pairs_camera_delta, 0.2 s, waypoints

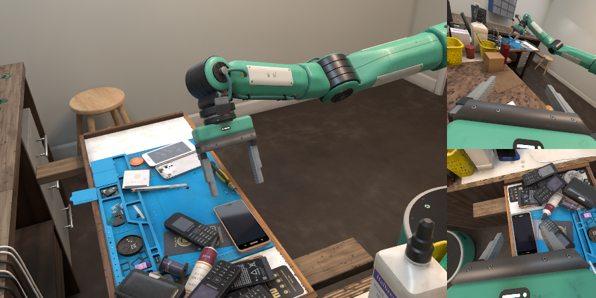R 25 66 767, 25 97 1, -93 25 -28, 82. L 685 71 575, -86 3 50, 37 -64 67, 110. Camera 572, -6 -84 -54

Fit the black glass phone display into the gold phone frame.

done
